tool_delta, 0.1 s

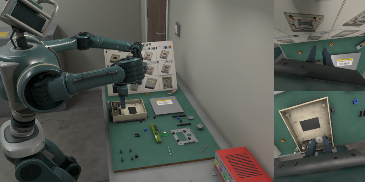R -92 680 1140, 0 100 0, 16 0 -99, 23. L -17 670 1370, 0 100 1, 98 0 -19, 22. Base. Camera 762, -2 47 88, 100 3 0

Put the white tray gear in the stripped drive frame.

R472457502500500500494 L502501502500501499500 B500500500
